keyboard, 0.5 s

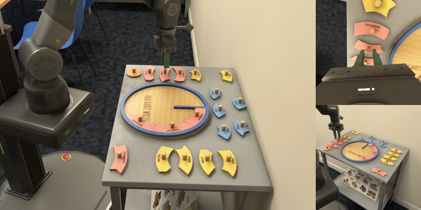R 41 625 1148, 0 100 -1, 24 0 -97, 24. Camera 681, 1 59 81, 100 -2 0

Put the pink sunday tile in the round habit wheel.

> f5
